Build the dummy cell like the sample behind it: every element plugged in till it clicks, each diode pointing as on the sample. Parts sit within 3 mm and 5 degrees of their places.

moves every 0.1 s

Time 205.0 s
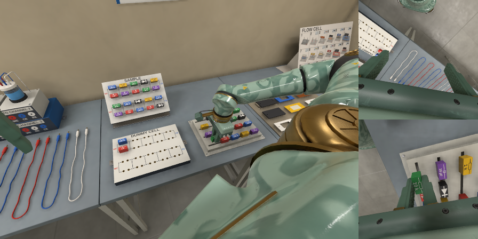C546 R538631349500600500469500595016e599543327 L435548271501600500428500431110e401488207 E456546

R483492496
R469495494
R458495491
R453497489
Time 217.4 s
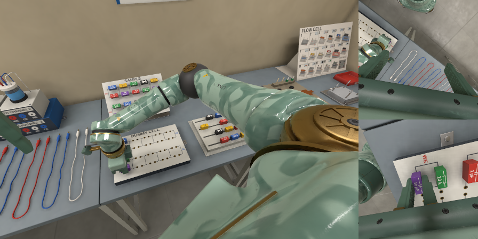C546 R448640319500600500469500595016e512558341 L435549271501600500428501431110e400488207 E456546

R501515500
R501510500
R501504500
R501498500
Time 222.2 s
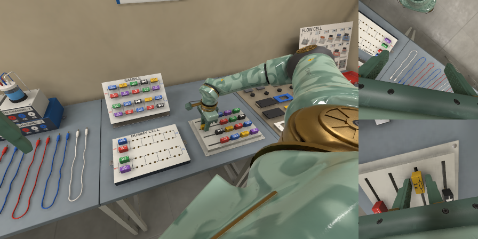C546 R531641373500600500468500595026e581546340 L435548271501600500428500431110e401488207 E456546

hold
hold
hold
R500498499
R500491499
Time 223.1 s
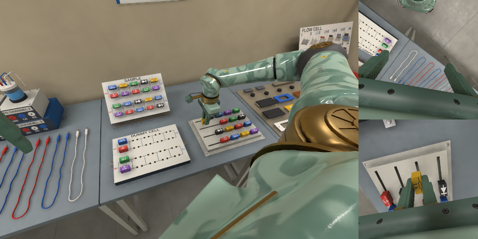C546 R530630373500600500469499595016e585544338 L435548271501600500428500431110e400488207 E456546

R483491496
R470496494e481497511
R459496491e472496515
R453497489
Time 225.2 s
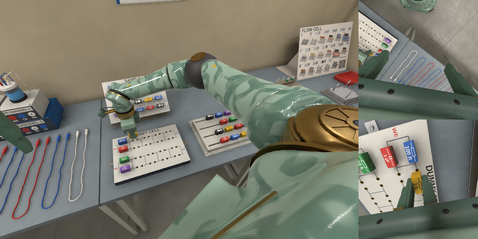C546 R450634355500600500469500595016e517552344 L435549271501600500428500431110e401488207 E456546

R501504500
R501507499
R501507499
R501507500
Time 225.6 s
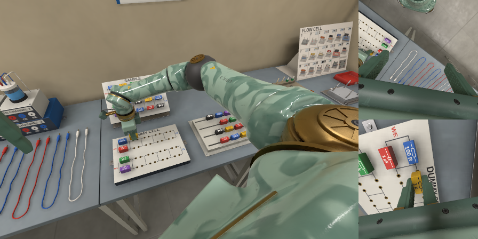C546 R450636354500600500468500595016e516554344 L435549271501600500428500431110e401488207 E456546

R501509500
R500511500
R500515500
R501518500
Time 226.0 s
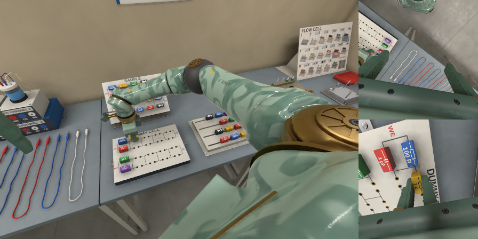C546 R450639355500600500469500595016e515556343 L435549271501600500428501431110e400488207 E456546

R501517500
R501514500
R501505500
R501499500
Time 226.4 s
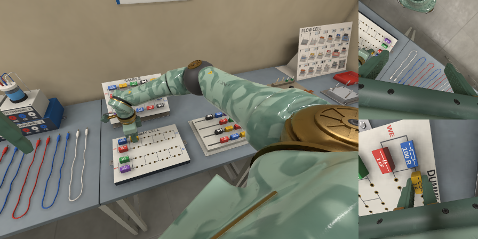C546 R450641355500600500469500595016e515557343 L435549271501600500428500431110e400488207 E456546

R501498500
R501497500
hold
hold
R500497500500500500512
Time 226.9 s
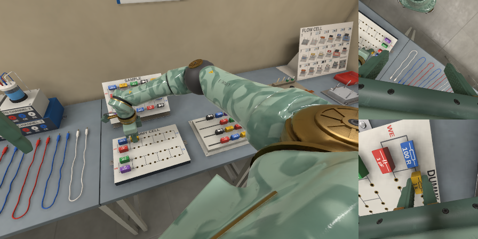C546 R450640354500600500469500595016e516556343 L435549271501600500428501431110e401488207 E456546

hold
hold
R501500499
R501498499
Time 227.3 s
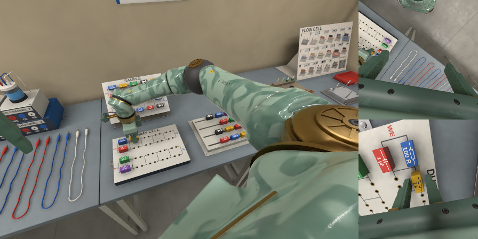C546 R450640355500600500469500595028e516556343 L435549271501600500428500431110e401488207 E456546

R500489500
R502480501
R510480503
R521484507
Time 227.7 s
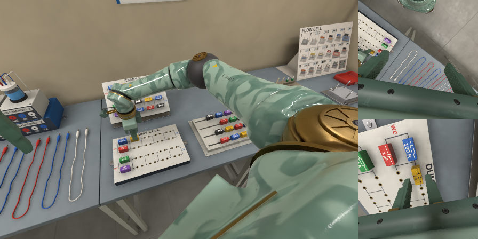C546 R452633355500600500469500595028e519552345 L435549271501600500428501431110e401488207 E456546

R535487512
R545489516
R549494517
R549498518
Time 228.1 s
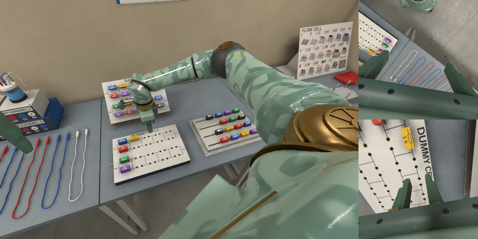C546 R470629362499600500469500595028e536547349 L435549271501600500428501431110e400488207 E456546

R548500518
R548500517
R549500517
R549499518
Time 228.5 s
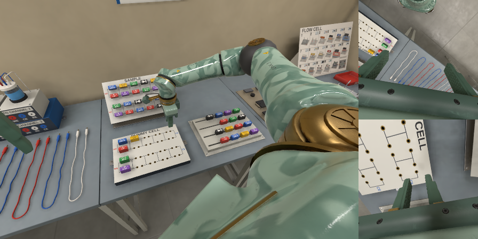C546 R492629370500600500469500595028e555546349 L435549271501600500428501431110e401488207 E456546

R548499518
R548499518
R548500517
R548500517
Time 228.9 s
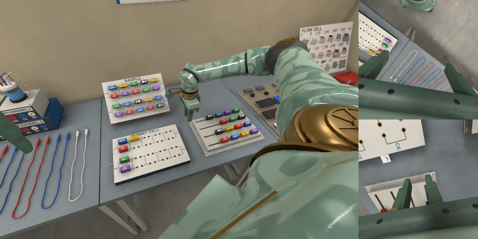C546 R513629378499600500468500595028e571545345 L435549271501600500428501431110e401488207 E456546

R549500518
R549499518
R548499518
R548500517
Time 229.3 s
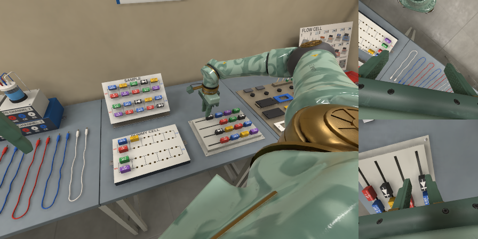C546 R534629386499600500468500595028e582544340 L435549271501600500428501431110e400488207 E456546

R548500517500500499500
R548501517
R544506516
R538510514
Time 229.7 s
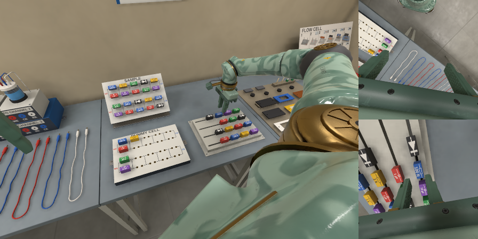C546 R555630394499600499468500595028e587544337 L435549271501600500428501431110e400488207 E456546

R528510510
R518507506
R508503503
hold
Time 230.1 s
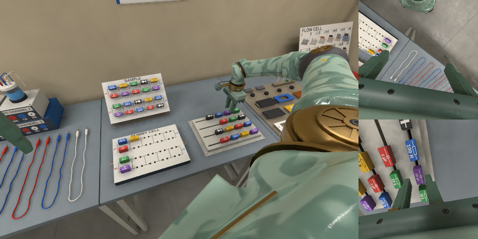C546 R564634397500600499468500595028e587546337 L435549271501600500428500431110e400488207 E456546

hold
hold
hold
R500508500e495499503
R499515500
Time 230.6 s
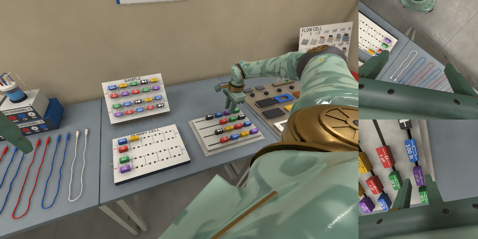C546 R564636397500600500468500595028e586546337 L435549271501600500428500431110e400488207 E456546

R498515500
R500513499
R500508500
R501504500
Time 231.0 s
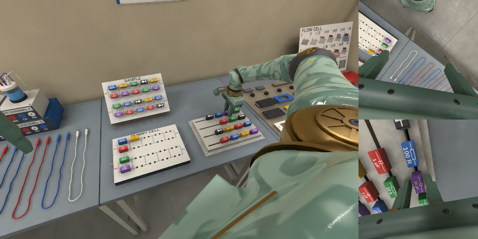C546 R563641397500600500469500595028e583547339 L435549271501600500428500431110e401488207 E456546

hold
hold
R500500499500500500472
hold
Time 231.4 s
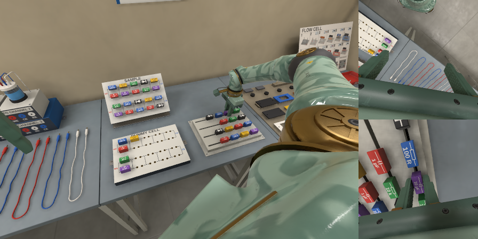C546 R563642397500600500468500595016e583548339 L435549271501600500428500431110e401488207 E456546

hold
R500499500
R500498500
R500491500
R500482499
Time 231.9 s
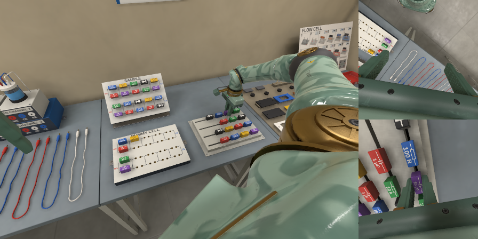C546 R563640397500600500468500595016e583547339 L435549271501600500428500431110e401488207 E456546

R500474500
R498472499
R492481496
R484491492
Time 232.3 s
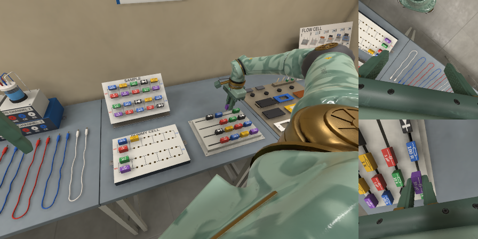C546 R562630396500600500468500595016e588544336 L435549271501600500428500431110e400488207 E456546

R470495486
R459495481
R455497478
R453499477
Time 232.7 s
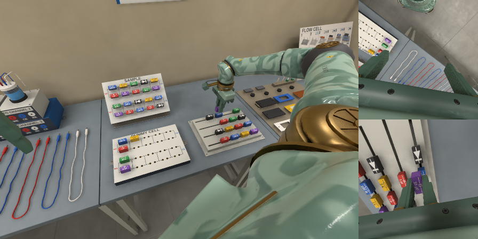C546 R546628389500600500469500595016e587543337 L435549271501600500428500431110e401488207 E456546

R452500477
R452500477e483498510
R452500477e478498512
R452499477e476499512
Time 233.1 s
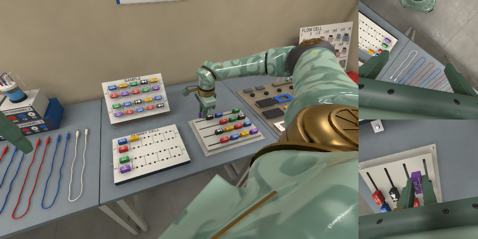C546 R525628379501600500469500595016e579543341 L435549271501600500428500431110e401488207 E456546

R453500477e473501512
R453500477500500501500e472502511
R452499477e468500511
R452499477e465502510
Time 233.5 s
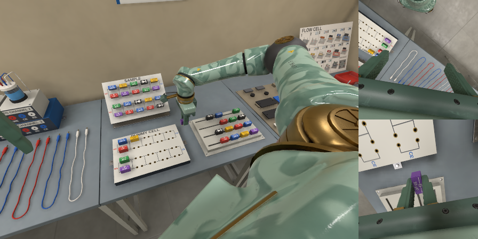C546 R504628369500600500469500595016e566543347 L435549271501600500428500431110e400488207 E456546

R452499477e464504508
R453500477e463505506
R453500477e460503504
R453500477
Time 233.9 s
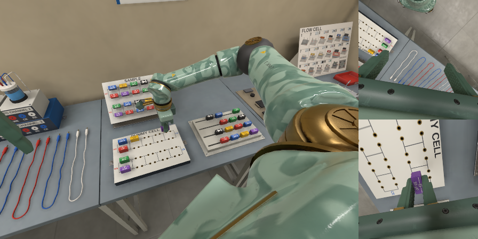C546 R482629359500600500469500595016e548545350 L435549271501600500428500431110e400488207 E456546

R452499477
R453501478
R457507480
R463512482
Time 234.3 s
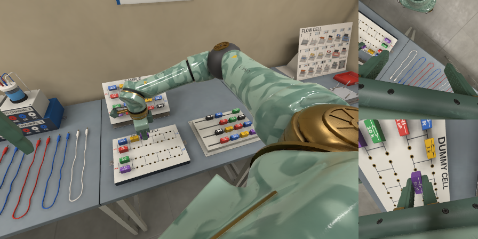C546 R462630349501600500469500595016e529548348 L435549271501600500428500431110e401488207 E456546

R474512487
R484509492
R493504497
R498501499
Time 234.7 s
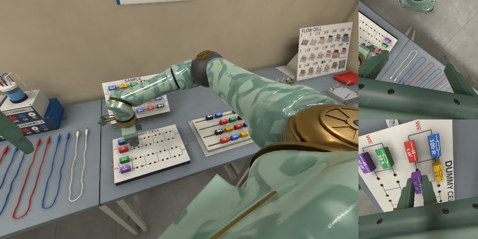C546 R453634345500600500469500595016e521552345 L435549271501600500428500431110e401488207 E456546

hold
hold
R502504500
R502508500
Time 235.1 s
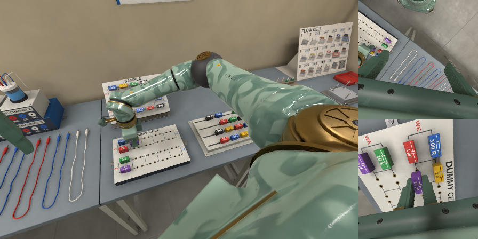C546 R454636345500600500469500595016e520552345 L435549271501600500428500431110e400488207 E456546

R501508500
R500507499
R500508499
R501511499
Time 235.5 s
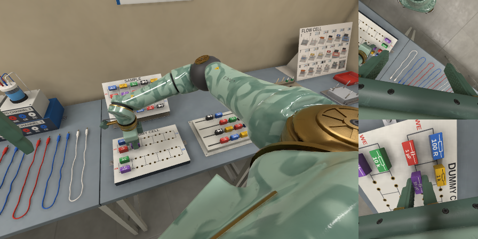C546 R453639345500600500469500595016e520555345 L435549271501600500428500431110e400488207 E456546

R501515500
R501518500
R501516500
R501511500
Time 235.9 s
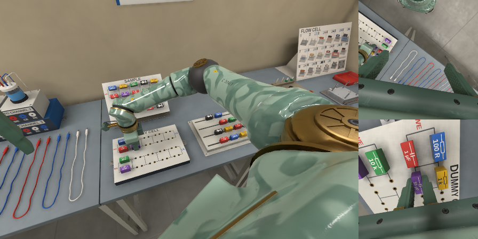C546 R453641346500600500469500595016e519557345 L435549271500600500428501431110e400488208 E456546

R501505500
R501499500
R501497500
hold
